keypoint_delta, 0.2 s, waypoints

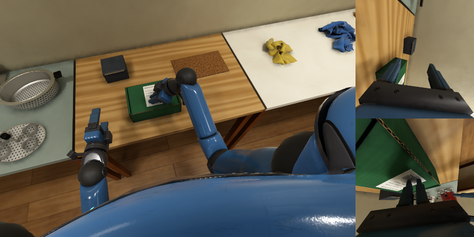R -112 636 426, -64 76 12, -17 1 -99, 13. L -297 579 301, -19 21 96, -4 -98 21, 70. Base. Camera 732, 0 89 46, 100 0 0

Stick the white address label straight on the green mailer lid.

R521461514507502538494502459 L499500501502501500501501499 B500500500
